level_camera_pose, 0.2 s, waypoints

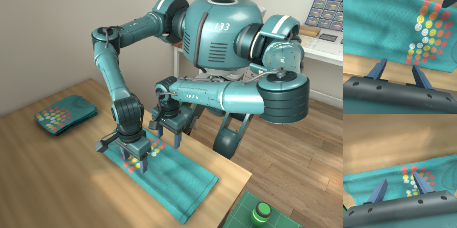R -113 538 403, -1 100 0, -77 -1 63, 70. L -8 537 502, 0 100 0, -74 0 67, 70. Base. Camera 1390, 0 64 77, 100 0 0
R472634351499600500423499563070 L498634376500600500426500567070 B500500500

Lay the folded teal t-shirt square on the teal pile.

R473635350499600500423499564070 L496636377500600500424500565070
